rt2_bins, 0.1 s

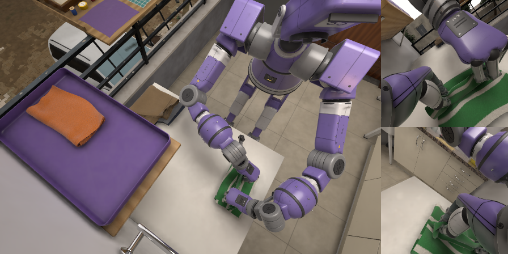R 435 123 844, 0 -5 -100, -2 100 -5, 0, tips 13 36 124, 22 48 125, 5 49 126, -13 47 122. L 557 125 844, 0 -5 -100, -2 100 -5, 0, tips 16 -36 125, 20 -52 126, 5 -50 126, -13 -47 122. Base. Camera 705 20 1739, -33 -23 -92, -56 83 -1

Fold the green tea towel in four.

0 128 128 127 128 128 128 255 128 128 128 128 128 128 128 128 128 128 128 128 128 129 127 128 128 128 255 128 128 128 128 128 128 128 128 128 128 128 128 128 128 128
